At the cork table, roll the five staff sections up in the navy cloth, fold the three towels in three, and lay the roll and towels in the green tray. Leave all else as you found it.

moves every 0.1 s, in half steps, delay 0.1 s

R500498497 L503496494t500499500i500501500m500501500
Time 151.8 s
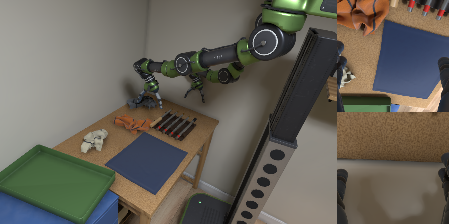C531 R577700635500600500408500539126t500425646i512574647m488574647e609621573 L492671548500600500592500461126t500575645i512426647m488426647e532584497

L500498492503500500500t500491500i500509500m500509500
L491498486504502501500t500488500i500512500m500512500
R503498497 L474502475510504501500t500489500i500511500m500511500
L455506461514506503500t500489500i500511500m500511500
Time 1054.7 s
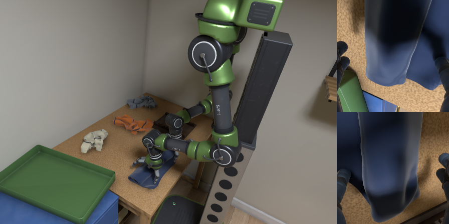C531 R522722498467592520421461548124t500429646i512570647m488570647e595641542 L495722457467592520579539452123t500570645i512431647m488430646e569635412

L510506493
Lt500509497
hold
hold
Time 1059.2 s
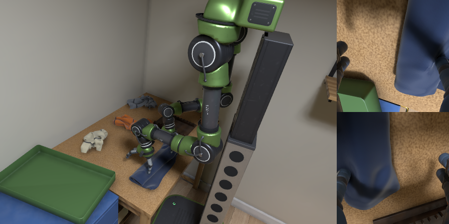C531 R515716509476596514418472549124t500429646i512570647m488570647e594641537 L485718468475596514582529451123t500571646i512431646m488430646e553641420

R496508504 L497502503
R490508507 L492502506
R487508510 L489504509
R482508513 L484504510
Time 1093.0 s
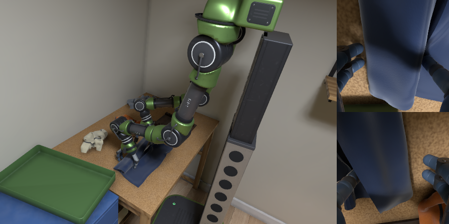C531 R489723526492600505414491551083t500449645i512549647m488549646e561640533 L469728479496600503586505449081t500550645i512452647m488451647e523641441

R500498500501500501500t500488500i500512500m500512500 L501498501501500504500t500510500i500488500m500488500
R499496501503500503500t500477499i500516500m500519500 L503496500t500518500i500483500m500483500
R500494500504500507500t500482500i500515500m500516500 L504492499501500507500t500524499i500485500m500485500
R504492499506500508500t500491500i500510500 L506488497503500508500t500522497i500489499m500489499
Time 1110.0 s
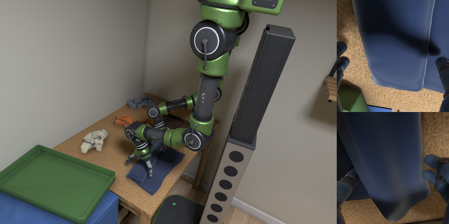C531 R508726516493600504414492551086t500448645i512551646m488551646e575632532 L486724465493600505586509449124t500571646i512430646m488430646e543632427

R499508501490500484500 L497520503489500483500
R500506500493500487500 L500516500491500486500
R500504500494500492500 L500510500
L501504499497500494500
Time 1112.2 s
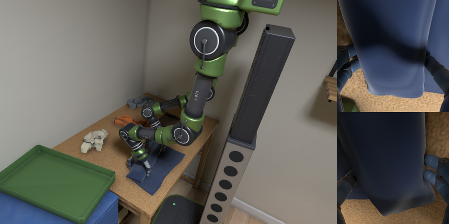C531 R507728516504600497414505551086t500447645i512551646m488551646e566631532 L487728465505600498586495449083t500550646i512450647m488450647e533632434

Lt500496500i500506500m500506500
Lt500489499i500510500m500509500
L500500500t500486499i500512500m500511500
L497498503t500488499i500511500m500510500
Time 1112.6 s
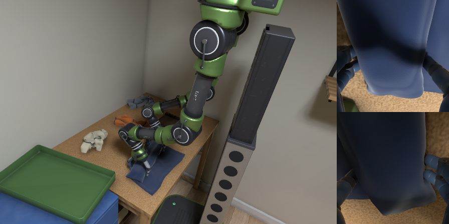C531 R507728516504600497414505551087t500447645i512551646m488551646e566631532 L487728465505600497586494449075t500547646i512454646m488455647e532632434

L496498504i500509499m500508499
L496498504i500507500m500507500
Rm500500501 L496500504i500505500m500505500
L494500503t500497500i500504500m500503500
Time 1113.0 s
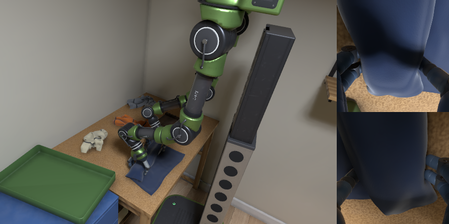C531 R507727516504600497414505551087t500447645i512551646m488551646e566631532 L486728466505600497586494449058t500539645i512463646m488464646e531632435

L494500503i500503500
L494498503t500498500i500502500
L496498504499500499500m500501500
L496498504
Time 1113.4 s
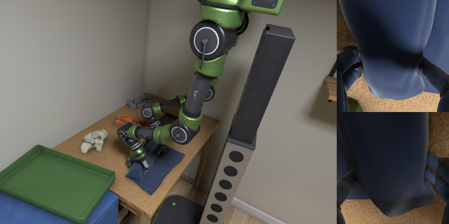C531 R507727516504600497414505551087t500447645i512551646m488552647e566631532 L485728466505600497586494449056t500538645i512465647m488466646e530632436

L496500504
L496500504t500499500
hold
L499498501
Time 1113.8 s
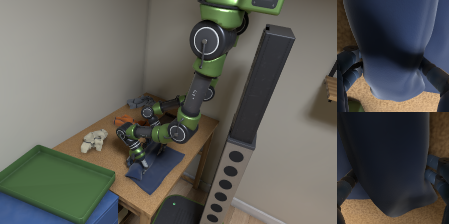C531 R507728516504600497414505551087t500447645i512551646m488552647e566631532 L484728467506600497586493449056t500538645i512465647m488466646e528631437

hold
hold
hold
hold
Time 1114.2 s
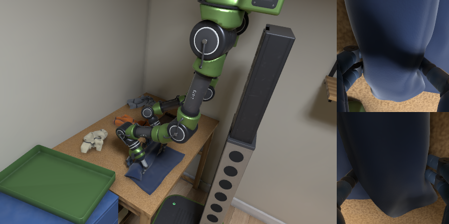C531 R507727516504600497414505551087t500447645i512551646m488552647e566631532 L483728467506600497586493449056t500538645i512465647m488466646e528631437

Rm500500499
hold
hold
hold
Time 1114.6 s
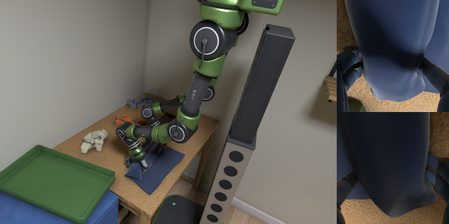C531 R507728516504600497414505551087t500447645i512551646m488552646e566631532 L483728467506600497586493449056t500538645i512465647m488466646e528631437

hold
R504500499499500499500t500505500i500495500m500494500
R506500497499500496500
R508500497t500502500i500498500m500498500
R508500497t500506500i500495500m500494500
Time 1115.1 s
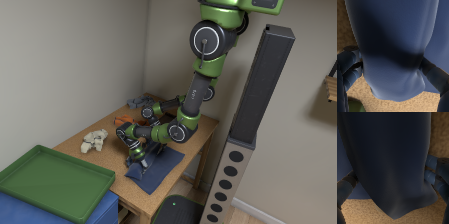C531 R508728516504600497414506551081t500450645i512548646m488549646e565631532 L483728467506600497586493449056t500538645i512465647m488466646e528631437

R508500497499500499500t500511499i500491500m500490500
R507500496t500503500i500497500m500497500
R507500496t500497500i500502500
R507500496499500499500m500502501
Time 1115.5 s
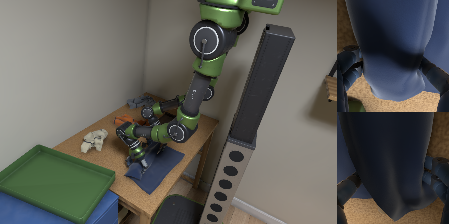C531 R509728515506600496414507551068t500458645i512542646m488544646e565631532 L483728467506600497586493449056t500538645i512465647m488466646e528631437

R507500496m500501501
hold
R506500497
R504500499
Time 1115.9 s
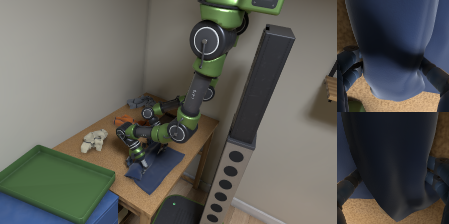C531 R509728515506600496415508551077t500453645i512546646m488548647e566631532 L483728467506600497586493449056t500538645i512465647m488466646e528631437

Rm500498500
Rm500497500
R503500500i500499500
Rm500496500
hold
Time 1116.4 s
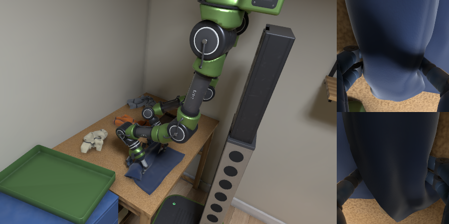C531 R510728515506600496415508551077t500453645i512547646m488548647e566631532 L483728467506600497586493449056t500538645i512465647m488466646e528631437

hold
R504498499503500503500 L504498499t500501500i500499500m500499500
R504494499504500507500m500496500 L506496497t500505500i500493500m500493500
R506492497507500510500 Lt500511500i500487500m500486500
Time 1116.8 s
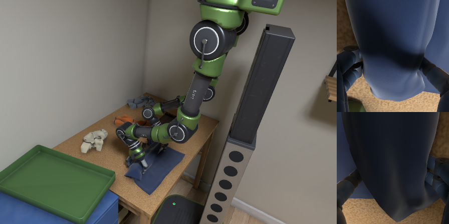C531 R510728515506600496414507551076t500453645i512546646m488547646e566631532 L483728467506600497586493449056t500538645i512465647m488466646e528631437

R506492497506500511500 L506496497501500501500t500511500i500487500m500486500
R507492496507500513500 L504498499503500503500t500508500
R506494497507500513500 L504498499
R508494497507500513500m500499501 L503498500501500504500
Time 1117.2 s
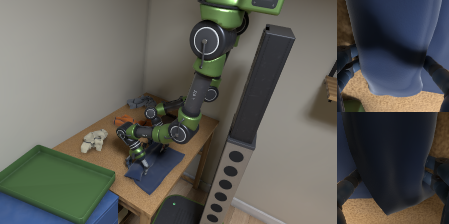C531 R510726514499600500414499551075t500453645i512546646m488544646e573632532 L484727467505600498586494449082t500550645i512451647m488451647e530632436

R507494496506500511500m500500501
R507494496506500511500 L501496499501500504500
R507494496506500511500
R508494497506500511500 L503496500503500503500
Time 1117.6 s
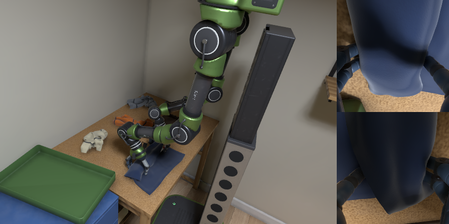C531 R511726514493600504414492551075t500453645i512546646m488545647e577632532 L484727467503600498586496449084t500551645i512451647m488451647e531632435

R507494496506500511500m500500499
R506496497 L503498500
R504498499m500501499
Rm500501500
